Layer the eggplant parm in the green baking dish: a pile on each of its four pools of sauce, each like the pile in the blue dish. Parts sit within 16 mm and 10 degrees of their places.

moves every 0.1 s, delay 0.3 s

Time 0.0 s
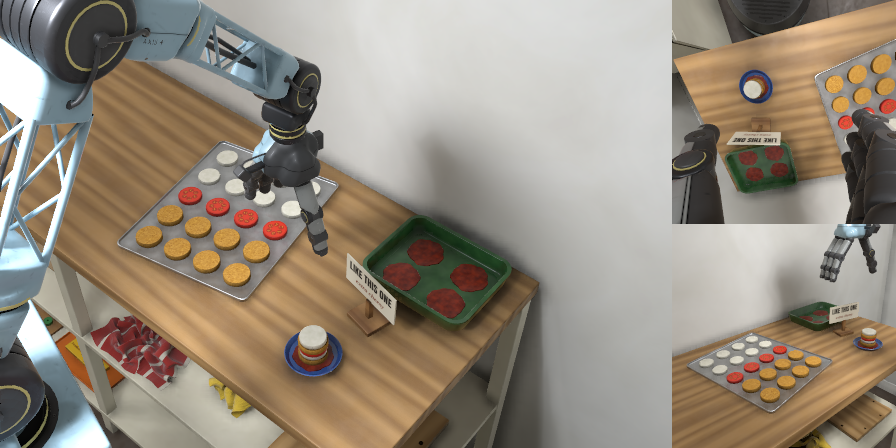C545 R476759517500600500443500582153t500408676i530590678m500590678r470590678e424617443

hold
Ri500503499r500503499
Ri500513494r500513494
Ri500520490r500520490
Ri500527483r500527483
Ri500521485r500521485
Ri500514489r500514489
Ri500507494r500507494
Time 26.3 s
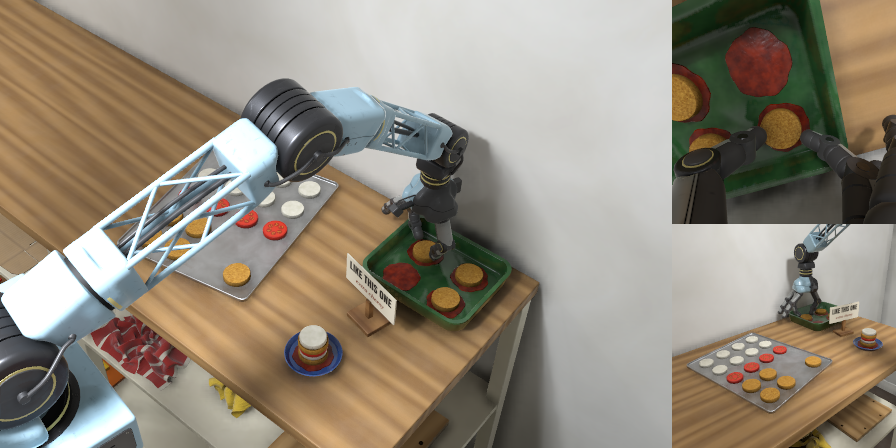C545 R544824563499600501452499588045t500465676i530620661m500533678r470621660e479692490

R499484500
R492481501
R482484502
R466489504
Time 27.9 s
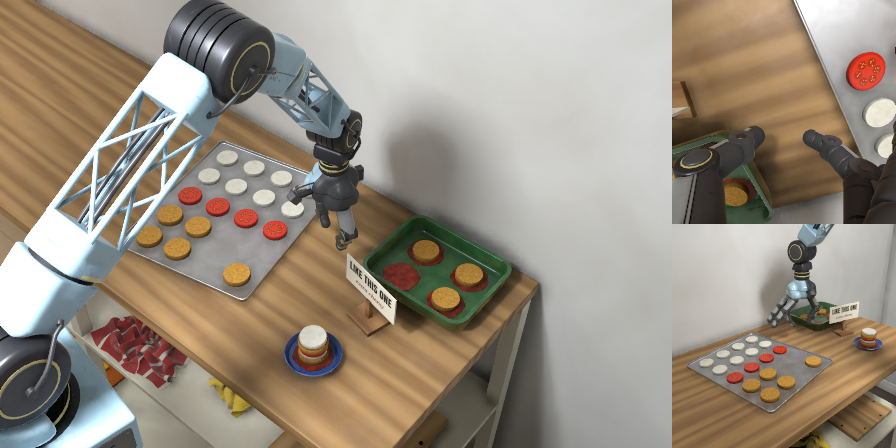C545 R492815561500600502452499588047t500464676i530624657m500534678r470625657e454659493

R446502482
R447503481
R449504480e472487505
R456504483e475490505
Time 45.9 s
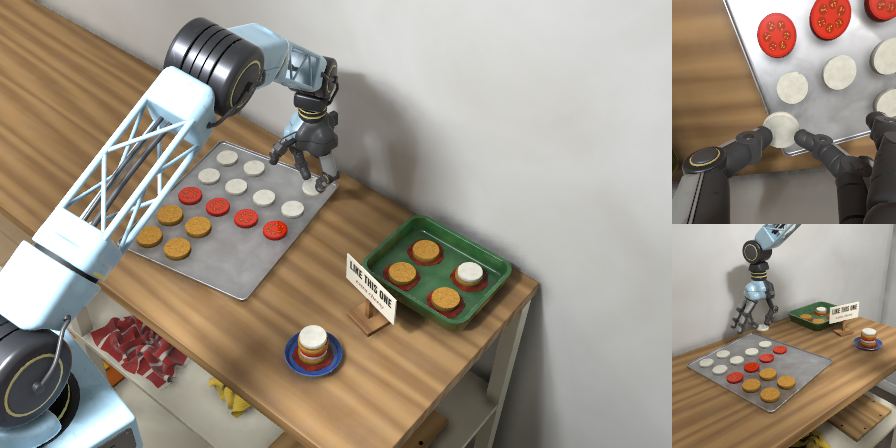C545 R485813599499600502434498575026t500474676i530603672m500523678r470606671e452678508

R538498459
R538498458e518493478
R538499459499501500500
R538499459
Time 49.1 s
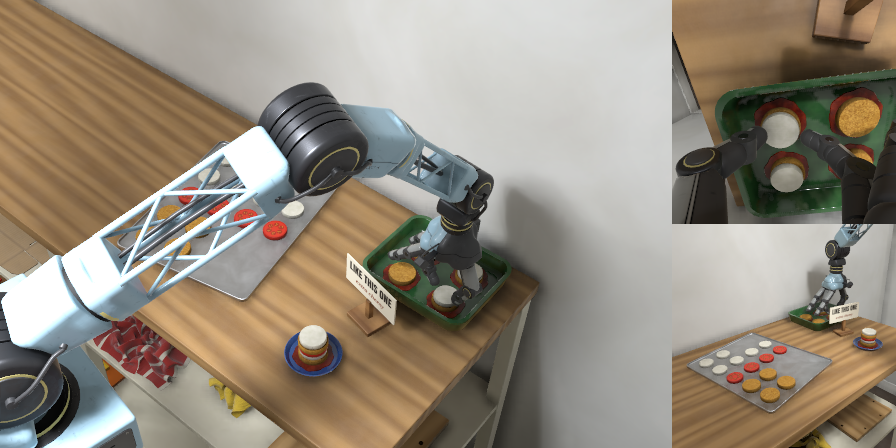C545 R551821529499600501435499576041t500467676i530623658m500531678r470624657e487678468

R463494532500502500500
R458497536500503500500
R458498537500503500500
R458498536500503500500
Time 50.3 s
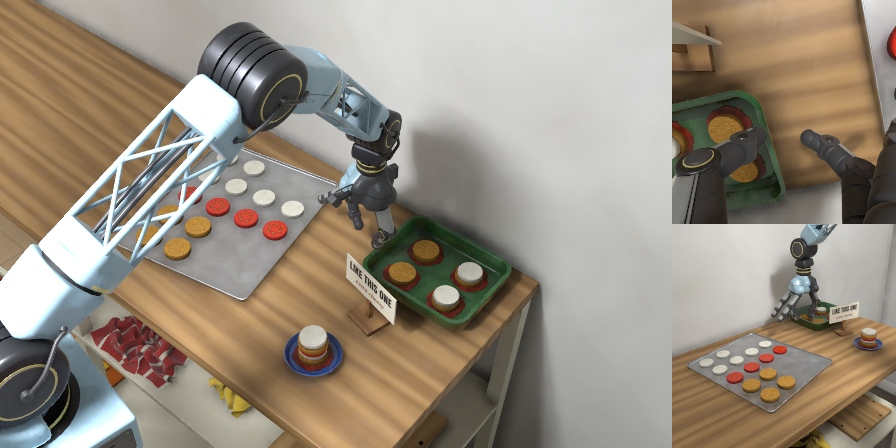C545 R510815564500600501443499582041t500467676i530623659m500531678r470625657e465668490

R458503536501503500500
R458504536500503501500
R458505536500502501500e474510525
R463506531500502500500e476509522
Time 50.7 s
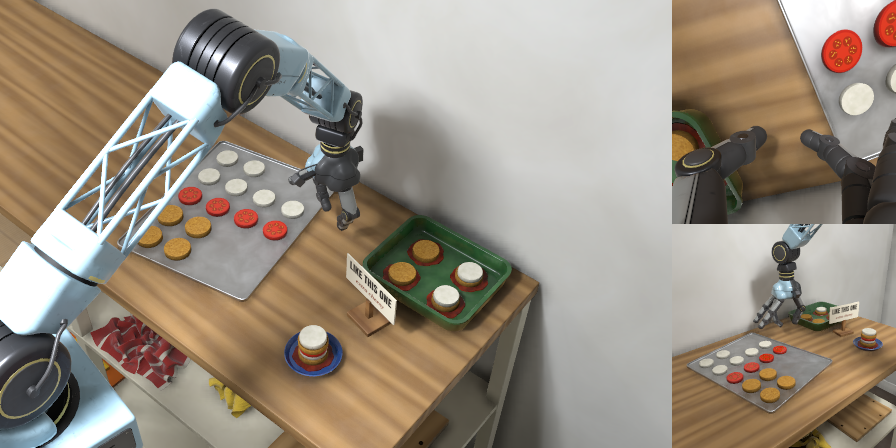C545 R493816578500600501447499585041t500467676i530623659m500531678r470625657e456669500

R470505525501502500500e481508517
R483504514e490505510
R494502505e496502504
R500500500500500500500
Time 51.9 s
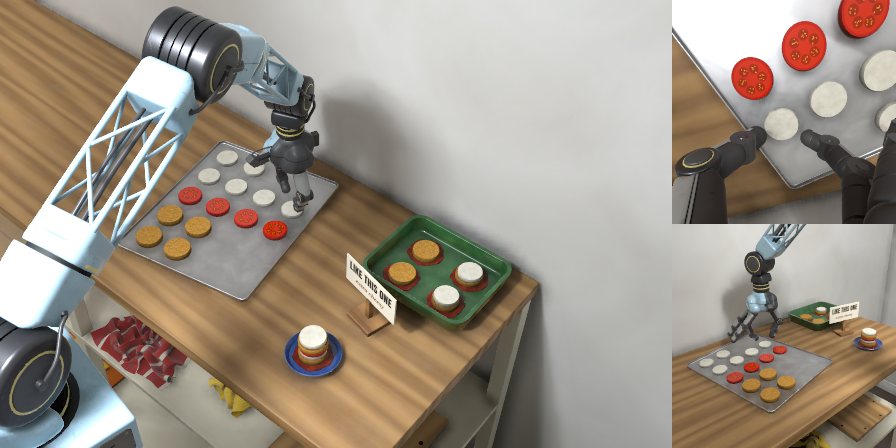C545 R472822596499600501452499588041t500467676i530623659m500531678r470625657e443677513

Rt500505500m500495500
Rt500502500m500499500
Rt500503499i500501499m500495498r500498502
Rt500503499i500497502m500493498r500493506
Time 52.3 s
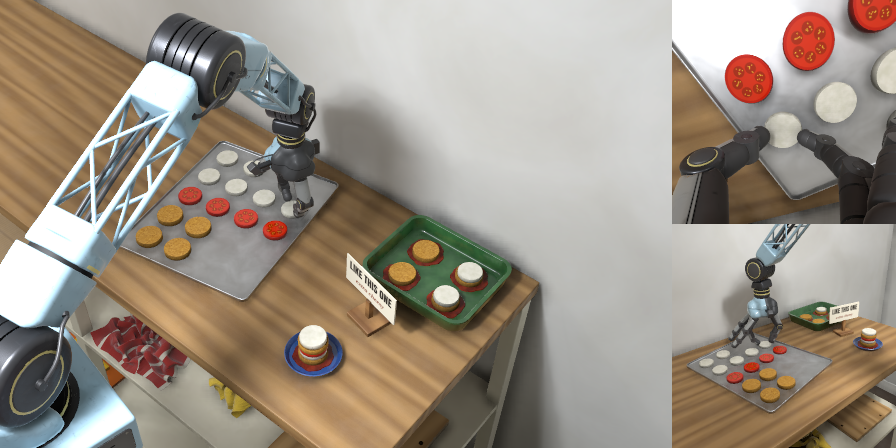C545 R472826596499600501452499588032t500471676i530622659m500526678r470625657e443679514

R500502499i500495504m500493498r500493506
R500496499i500495504r500492506
R501488499i500498502r500492506
R508477496i500499500r500492506
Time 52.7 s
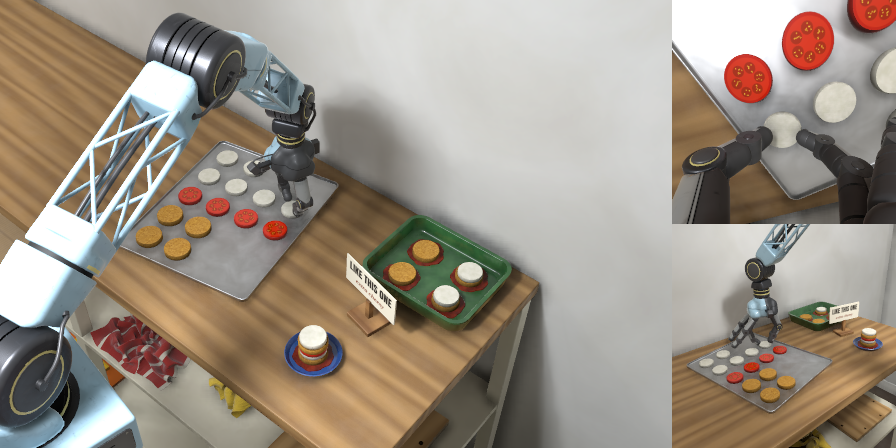C545 R472826596499600501452499588028t500474675i530620661m500525678r470622659e443679514

R518471491r500492505
R531473485i500499501r500493505
R541480481500499500500i500494504r500494503
R548487477i500494504r500495503
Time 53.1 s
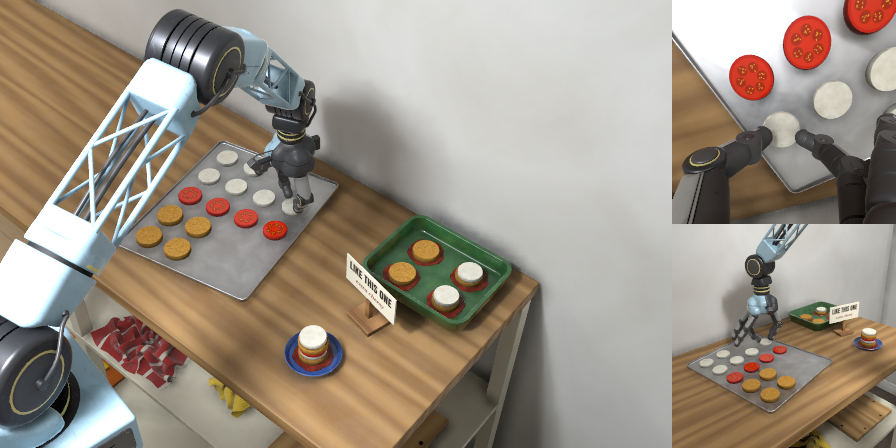C545 R473822595499600501452499588027t500474676i530613667m500524678r470613667e443676513

R550491476500499500500i500499500
R551493476500499500500
R551496477
R550498476500499500500
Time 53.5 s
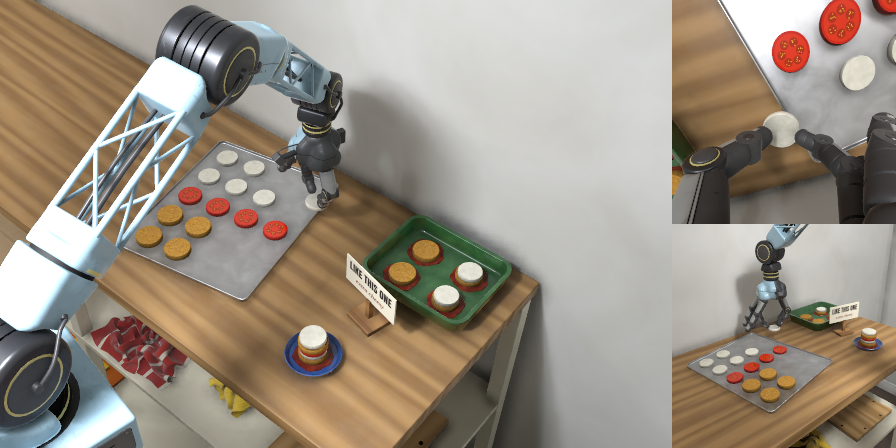C545 R488813588500600502451498587027t500474676i530606672m500523678r470604672e451672505

R550499476
R550500476500499500500
R551501477
R551503477500499499500
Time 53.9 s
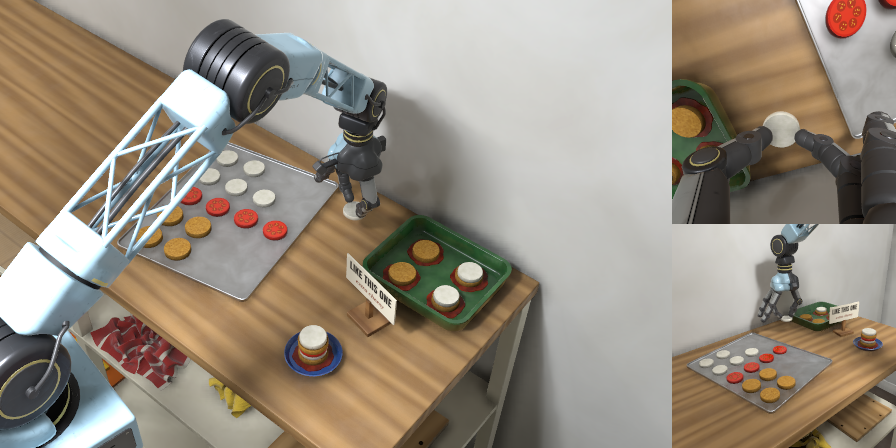C545 R509811579499600502450498586027t500474676i530605672m500523678r470603672e461673498

R550504476
R543505480500499499500
R534505484
R520503491
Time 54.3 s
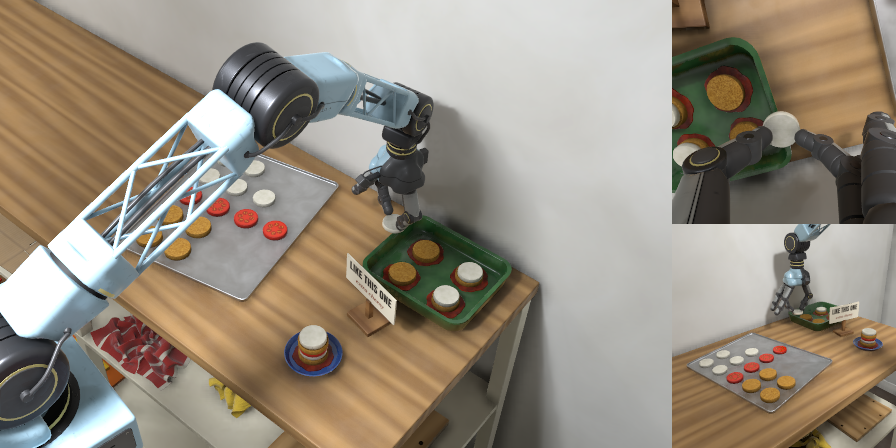C545 R530812570499600502448498586027t500474676i530605672m500523678r470603672e471679491

R508501496
hold
R500500500
R500501500
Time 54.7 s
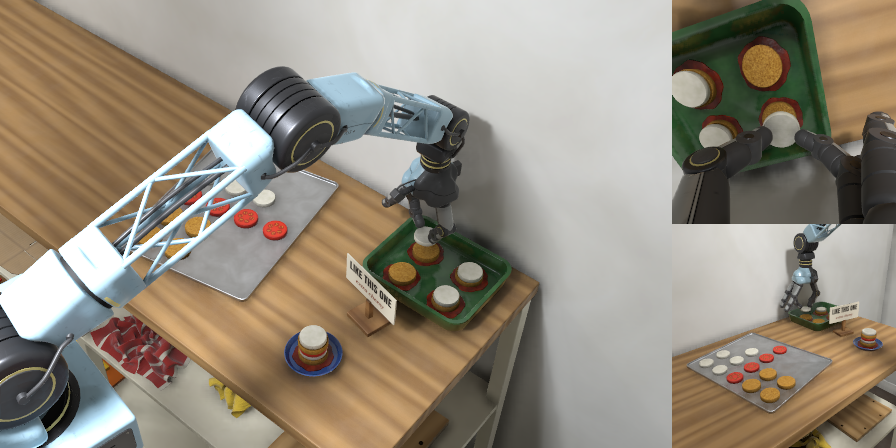C545 R544814563499600502448498585027t500474676i530605672m500523678r470603672e478686487

R500511500
R499523500i500506496
R499524500t500501499m500497499r500504498
R500513500t500497500i500512491m500503500r500513491
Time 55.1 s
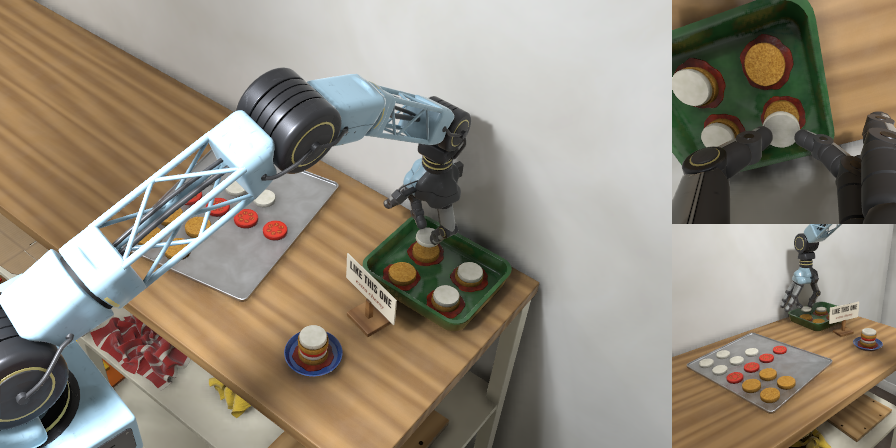C545 R544814563500600502448499585027t500474676i530605672m500523678r470603672e478686488

R500502500500500500500t500494500i500517486m500507500r500516489
Rt500494501i500516487m500508501r500516489
Rr500511491
Ri500507494
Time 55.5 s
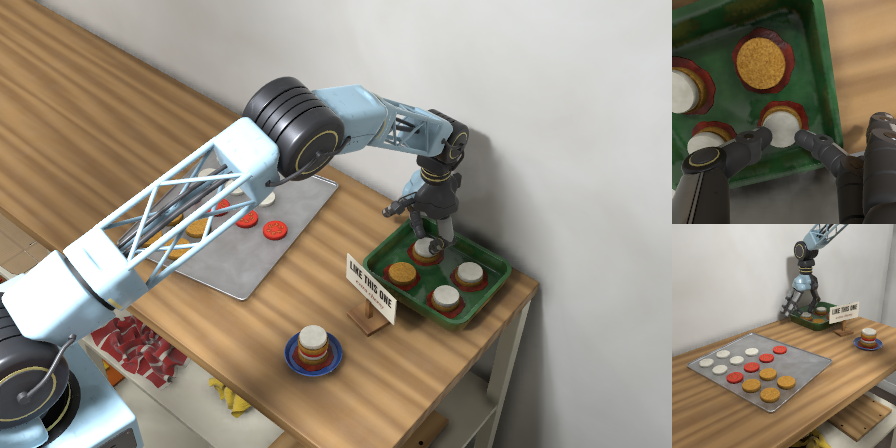C545 R544821563500600501448499585027t500473675i530609670m500523678r470608670e479690489

Ri500505496m500501500
R500494500t500499500i500505496r500505496
R499487500i500503497r500505496
R491484506
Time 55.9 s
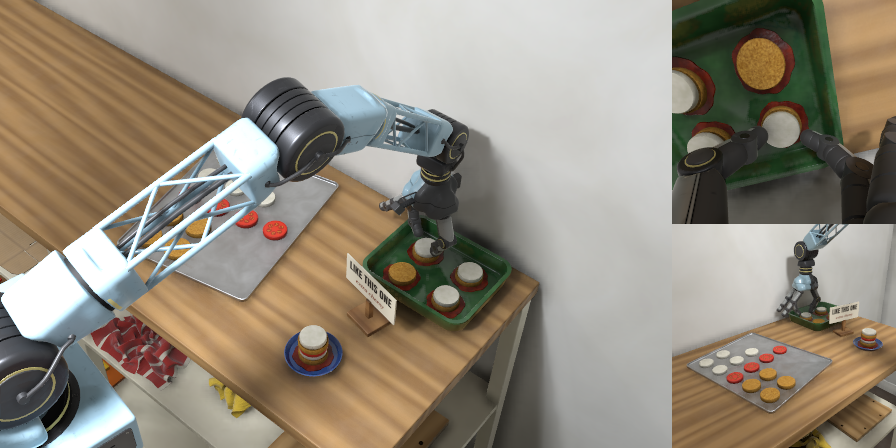C545 R544821563500600501448499585040t500468676i530621661m500531678r470621660e479691489

R480488514500499500500i500502498
R467493524
R459495530i500504496
R454496532
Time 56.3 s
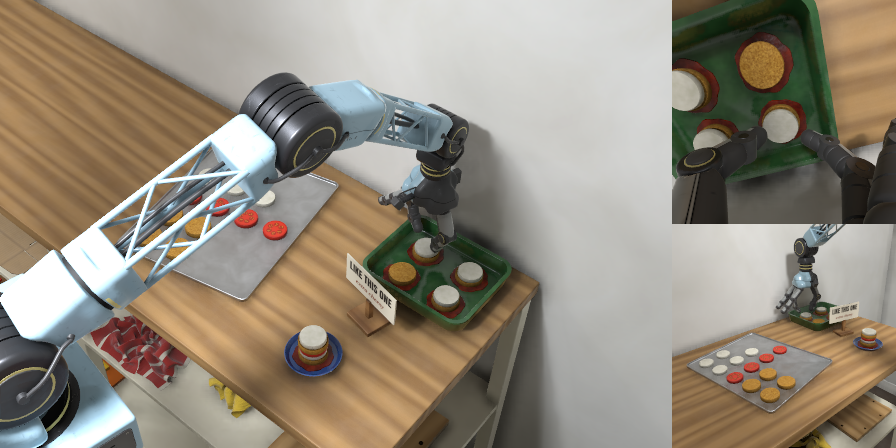C545 R543817564500600501448499585041t500467676i530622659m500531678r470624657e478688489

R453498533
R453499533500499501500
R454498534i500504496
R454499533500499500500
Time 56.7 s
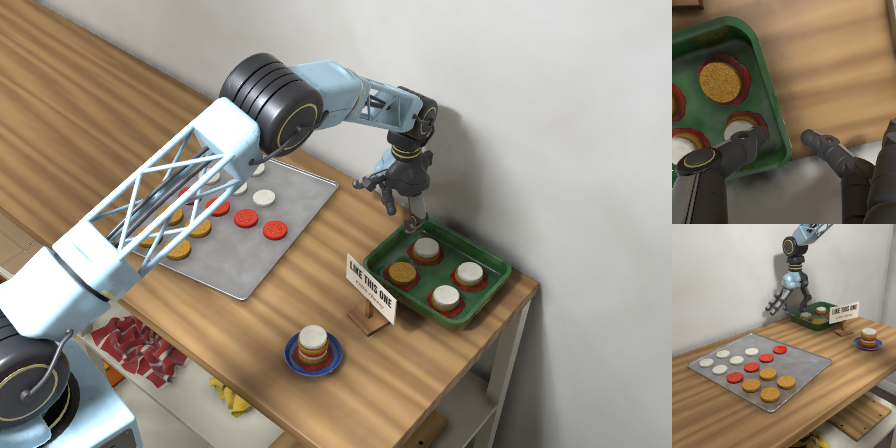C545 R528815575500600501447499585041t500467676i530622659m500531678r470624658e471683495

R453500533500499500500
R453500533
R453500533
R453500533500499500500
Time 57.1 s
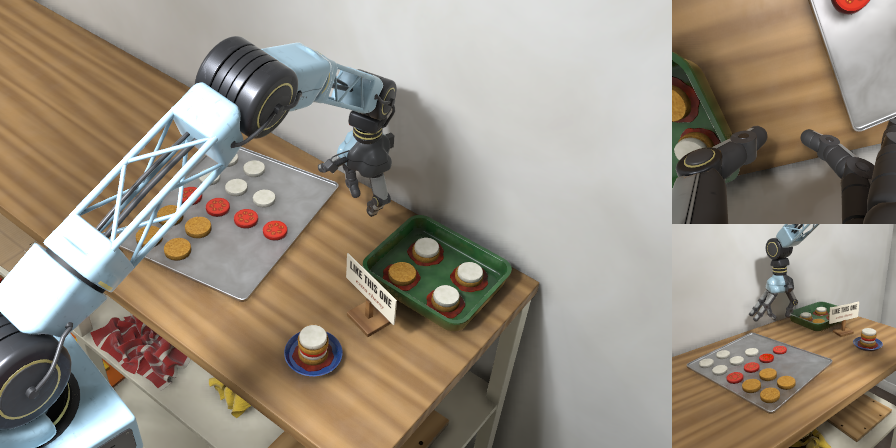C545 R509815588499600501446499584041t500467676i530622660m500531678r470624658e461682503

R453501533
R454501533501499500500
R454502533
R454503533500499500500
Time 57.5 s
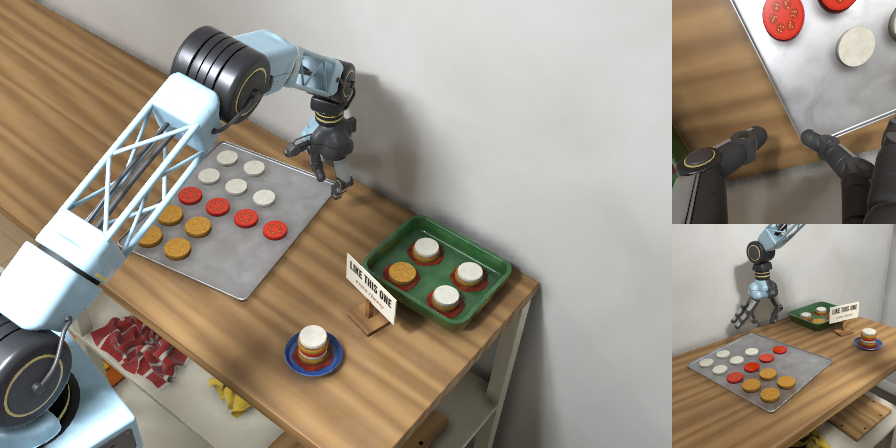C545 R489815601499600501445499584041t500467676i530622660m500531678r470624658e451683511

R453503533
R453504533500499500500
R454504532
R460505528501499500500
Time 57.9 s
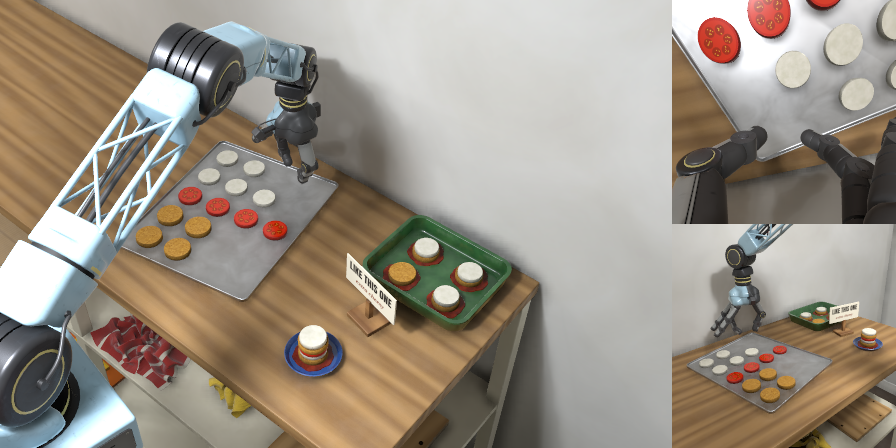C545 R470816614500600501444499583041t500467676i530622660m500531678r470624658e440687519

R468506523
R481504514
hold
R499500500
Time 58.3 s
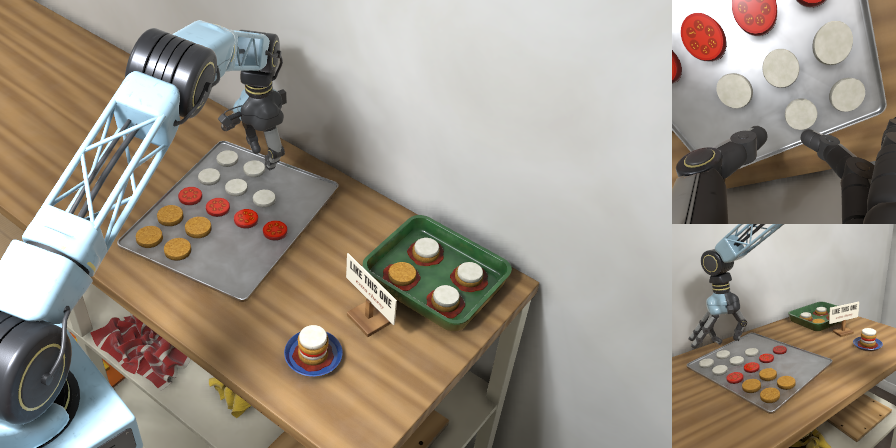C545 R452817627500600501443499582041t500467676i530622660m500531678r470624658e430694527

hold
hold
R501509500
R502520499t500502500i500503497m500498500r500501499
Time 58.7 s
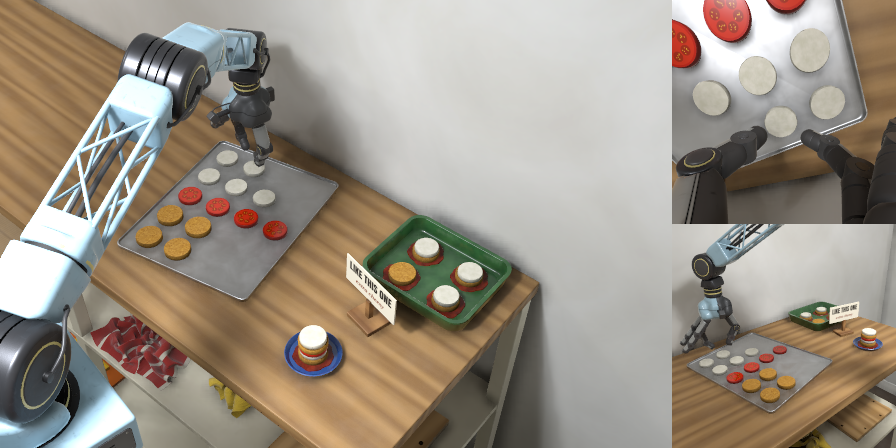C545 R447819631500600501443499582041t500467676i530622660m500531678r470624658e426697529

R502523499t500505500m500495500
R501516499t500506500m500494500
R500507499t500506500m500494500
Rt500506500m500494500
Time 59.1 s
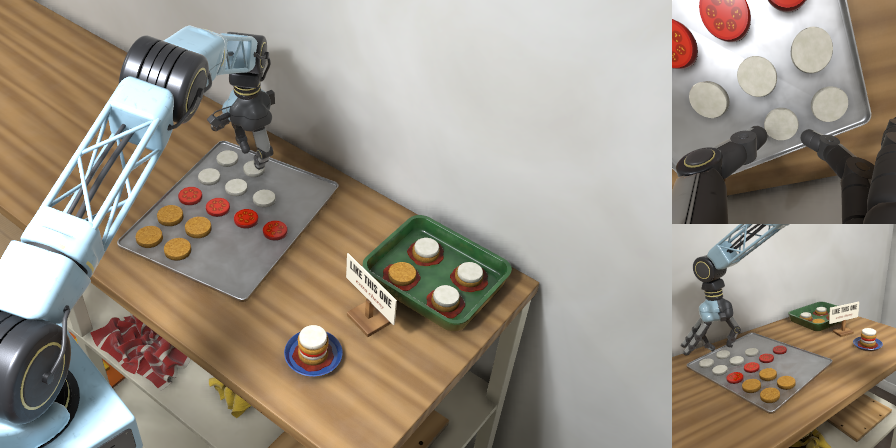C545 R447822630500600501443499582041t500467676i530622660m500531678r470623658e427699529

Rt500503499i500503497m500495499r500501499
Rt500504498i500499501m500493497r500497502
R500503499i500496503r500495504
Ri500495504r500494504
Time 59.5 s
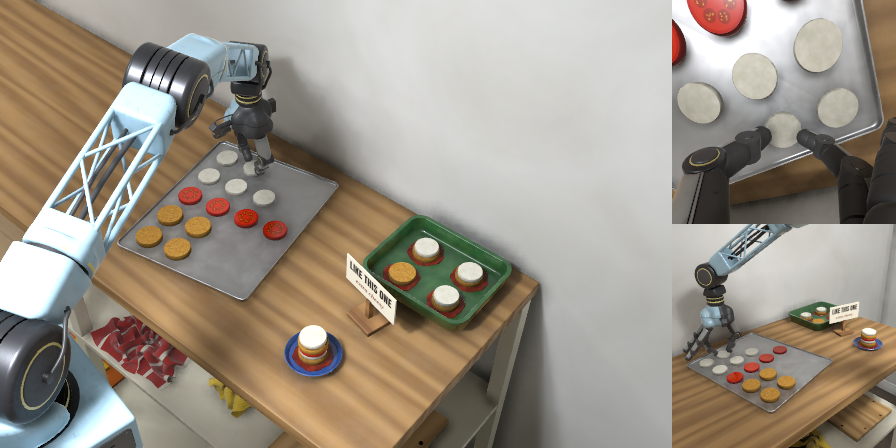C545 R447826630500600501443499582030t500473676i530621660m500526679r470623659e427702530

R500501499i500495504r500497502
R500495499i500494504r500499500
R501487499
R507478492
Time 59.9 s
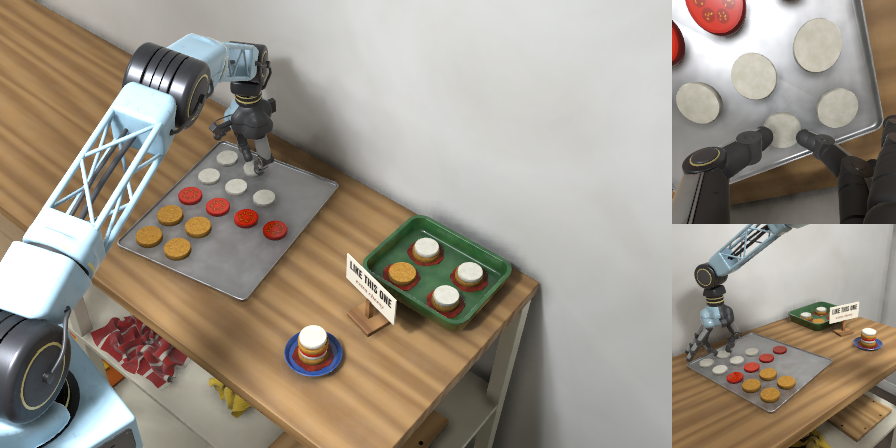C545 R447826631500600502443499582028t500474675i530617664m500525678r470614666e427702530

R515473483i500495503r500505497
R526476473i500494503
R535482465
R539488460i500495503
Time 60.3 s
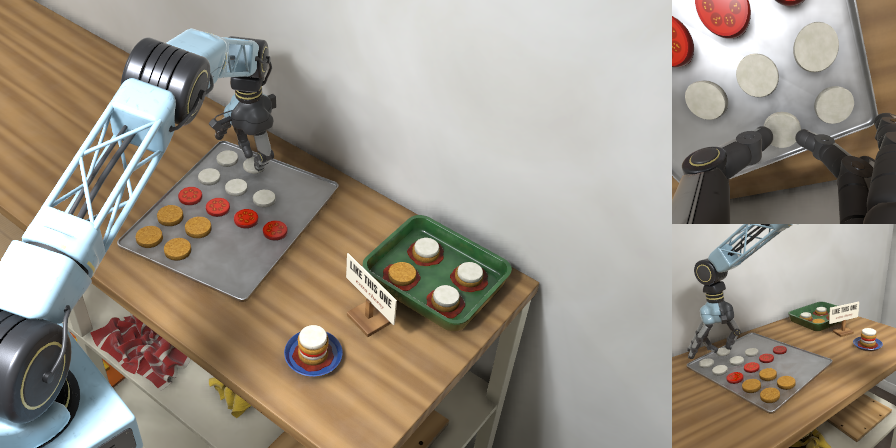C545 R448822630500600501443499582027t500474675i530611668m500525677r470607671e428698529

R540490459
R540492458
R540495459
R540497458
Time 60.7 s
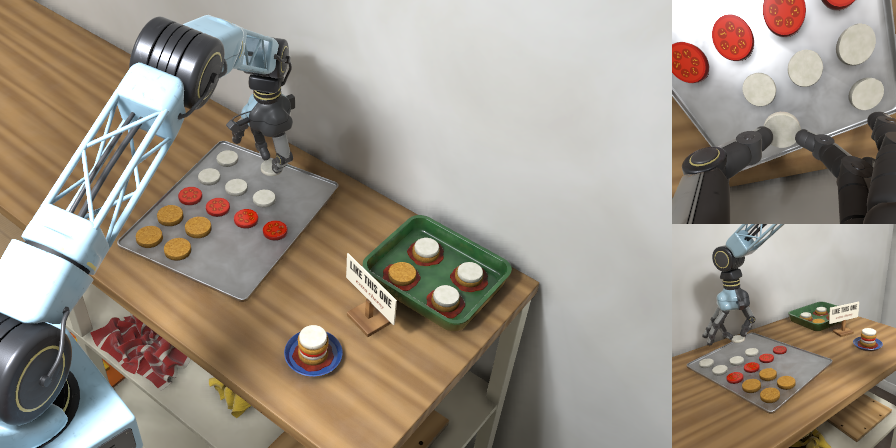C545 R461814617500600502443498582027t500474675i530605671m500524677r470610669e436684520

R540497459
R541497458
R541498458
R540499458
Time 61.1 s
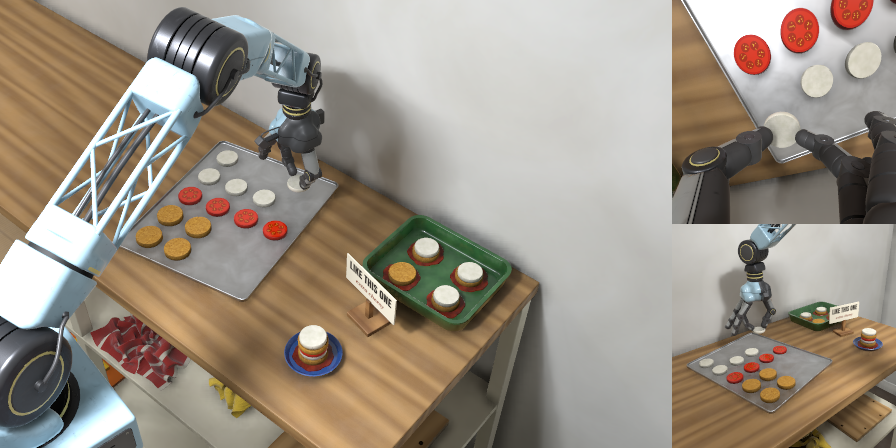C545 R477812600500600502443498582027t500474675i530603673m500524677r470611669e446675510

R540499459
R540500459499500500500
R540501458
R540501459
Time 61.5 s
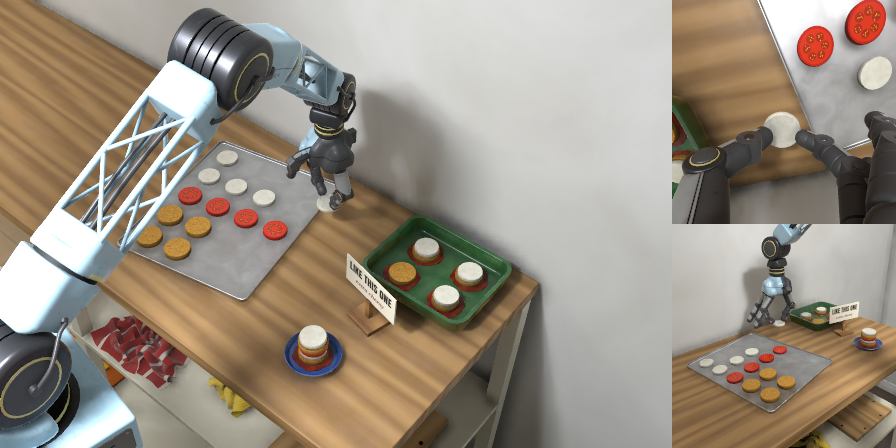C545 R494811583500600502443498582027t500474675i530602673m500524677r470611669e455670500

R540501459e519497477
R540502459e519499477
R539504459e520501477
R535504464e518502479
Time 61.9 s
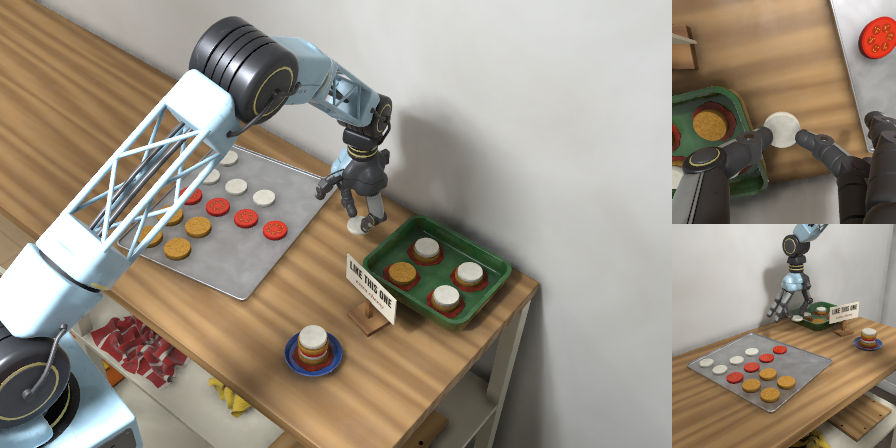C545 R510811567499600501443499582027t500474675i530602673m500524677r470611669e465668490

R528504471e515503483
R517503483e508502490
Re503501497
R500500499
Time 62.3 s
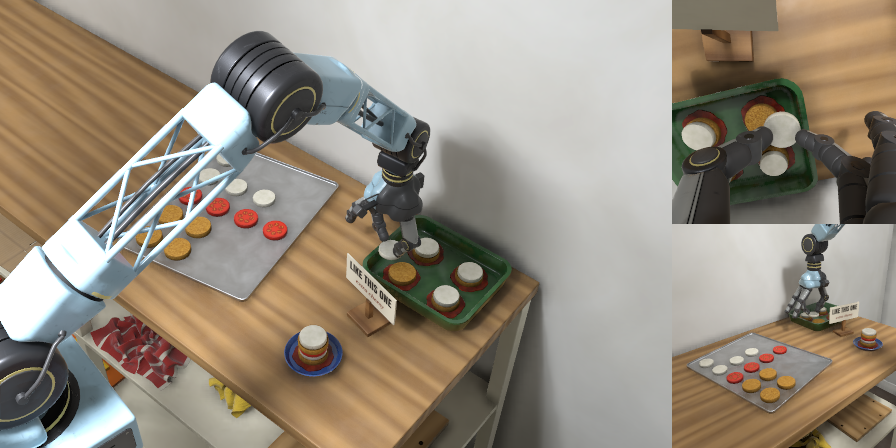C545 R526813551499600501443499582027t500474675i530602673m500524677r470611669e473668481

hold
hold
hold
R500513501
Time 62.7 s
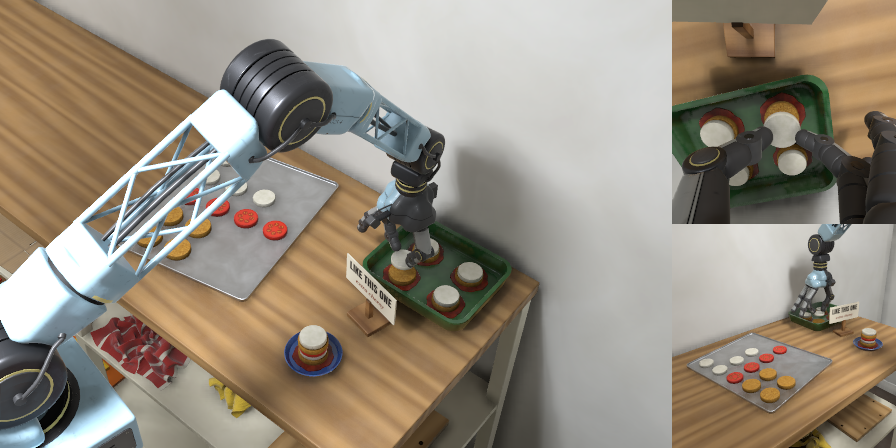C545 R531814547499600501443499582027t500474675i530602673m500524677r470611669e475668479

R501525501
R501524501t500500499i500506496m500498499r500505496
R501511501t500496500i500515490m500503500r500509493
R499501500t500493501i500518488m500507501
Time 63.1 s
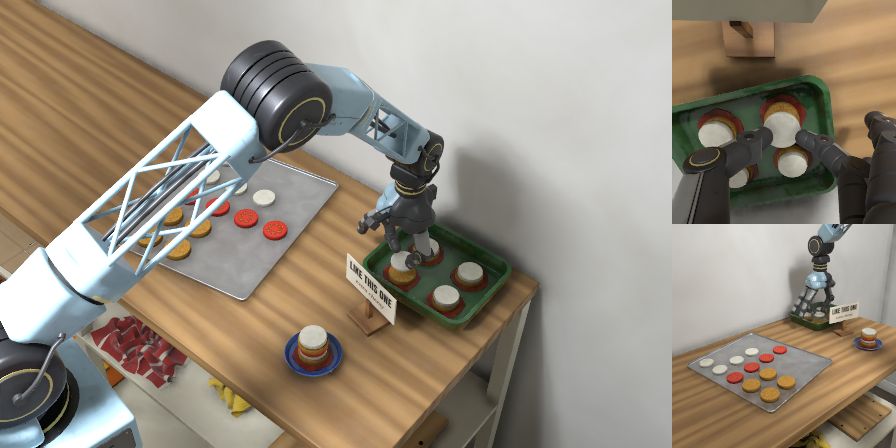C545 R530817546500600501443499582027t500474675i530602673m500524677r470611669e475669479

Rt500493501i500516488
Rr500505496
Rr500505496
R500498500i500505496r500505496
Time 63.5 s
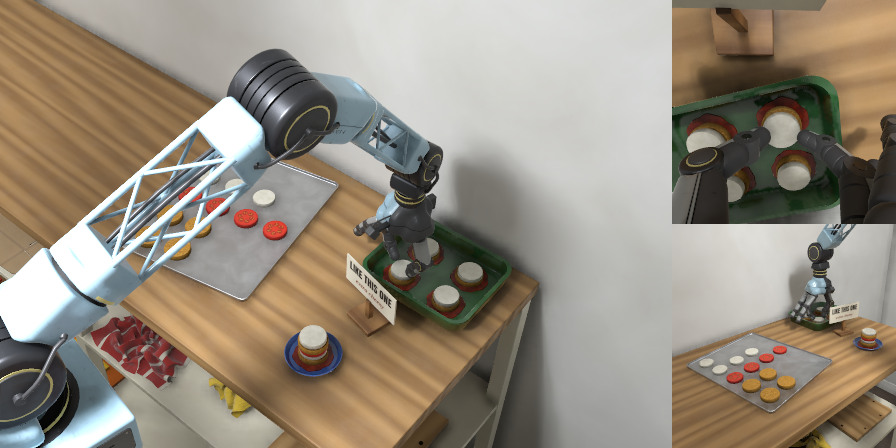C545 R531821547499600501443499582035t500470675i530619662m500528678r470616664e477673481

R500492500r500505495
R498486500500499500500t500498500i500503497m500502500
R491485503500495500500r500504496
R482489508500490500500
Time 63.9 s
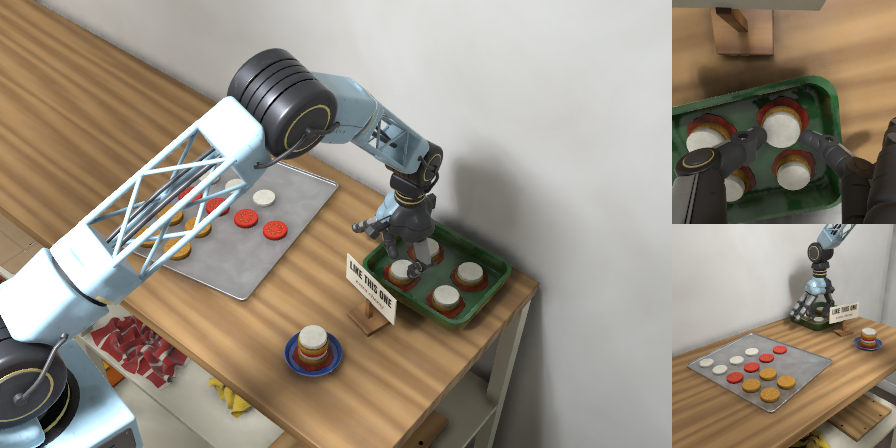C545 R531821547500600501443499582041t500467676i530623658m500531678r470621660e477673481

R472493514500486500500r500505496
R464495518500485500500r500505496
R459497520500483500500
R458498520500482500500r500501499
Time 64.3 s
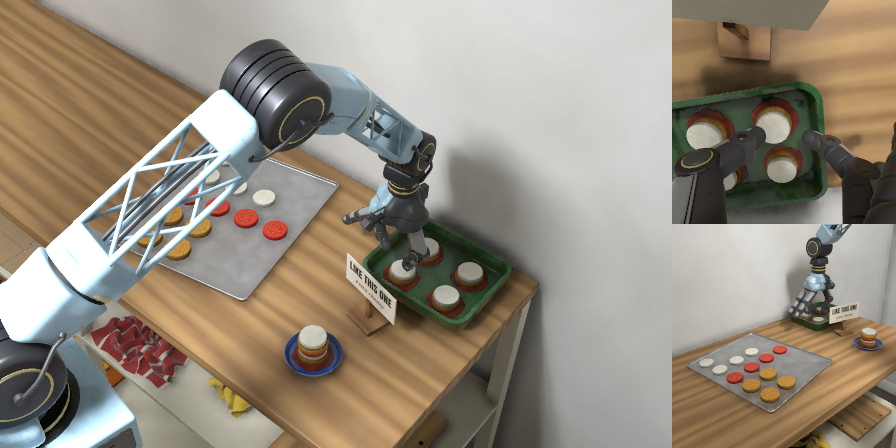C545 R526816549500600501436499577044t500465676i530625657m500532678r470621660e475669480

R457499520500481501500r500501499
R458500520500481501500
R458500520500480500500
R458501520500480500500
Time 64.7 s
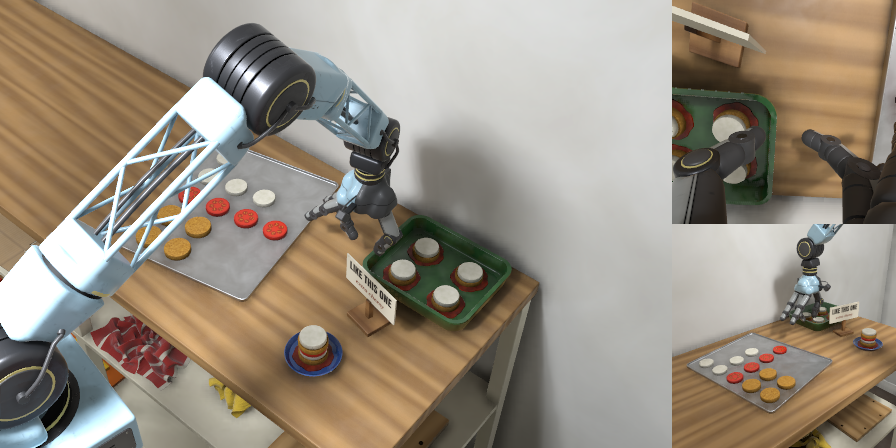C545 R509815556499600501419499559044t500465676i530625657m500532678r470623658e470665483

R458501520500480500500
R458502520500481500500
R459502520500481500500
R458503520500482500500
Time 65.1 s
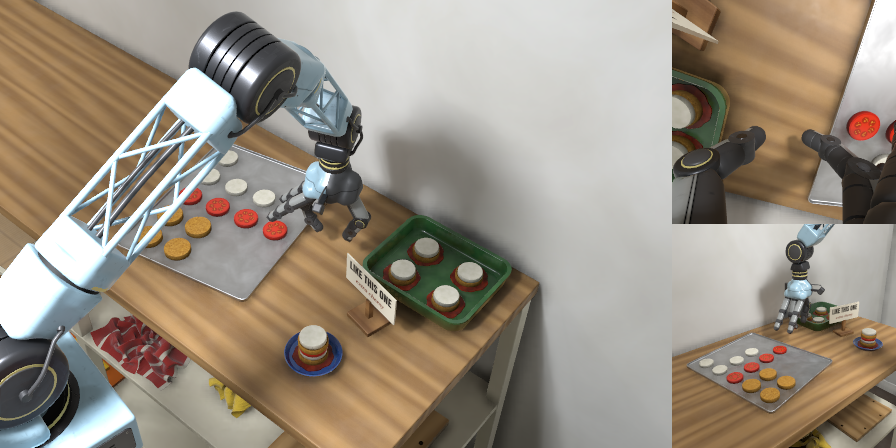C545 R492815565499600501406499534044t500465676i530625657m500532678r470623658e465663487

R459505518500483500500
R460506518500484501500
R467506516500485501500
R476505512500487500500
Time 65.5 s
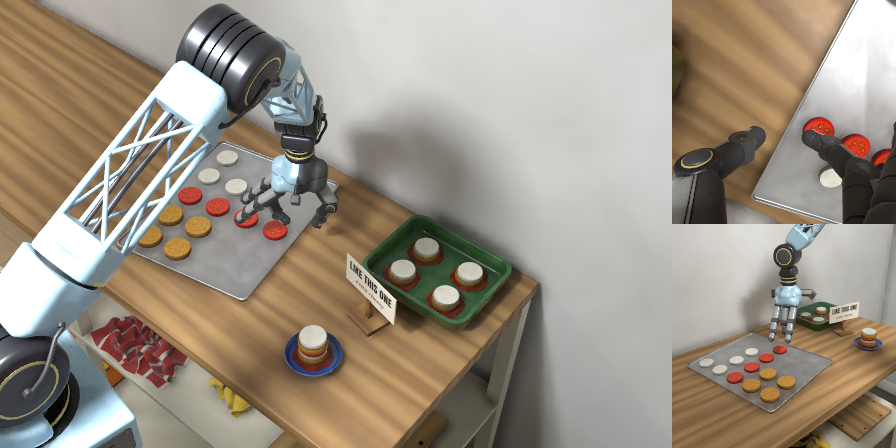C545 R475816572499600500400499508044t500465676i530625657m500532678r470623658e459664492

R487503506500492500500
R495501502
hold
hold
